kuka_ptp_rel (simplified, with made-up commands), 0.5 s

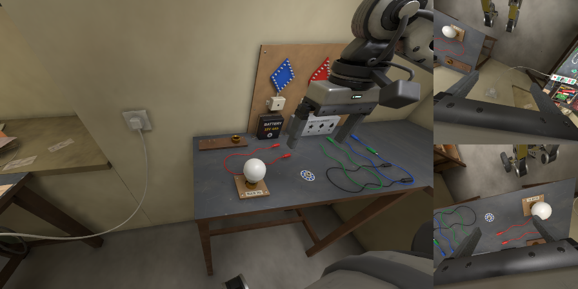R joints 122 83 -91 129 -66 111 -119, 281 -325 1044, 0 0 -100, 19 98 0, 110. L joints 160 14 -132 66 154 -109 36, 382 131 1284, 0 0 -100, 0 100 0, 110. Torso joints 358. Base. Head -20 40. Camera 120 -29 1241, 72 -26 -64, -34 -94 0

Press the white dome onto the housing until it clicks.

END
